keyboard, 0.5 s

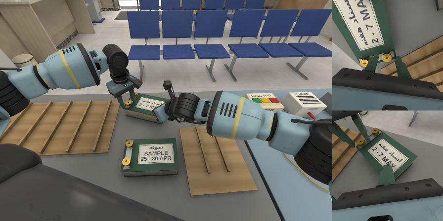R -37 437 401, -48 66 58, 76 -2 65, 0. L -172 430 439, -1 100 0, -70 0 -71, 46. Base. Head 18 48. Camera 505, 0 74 67, 100 0 0

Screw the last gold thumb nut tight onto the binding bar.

L> r1 x36
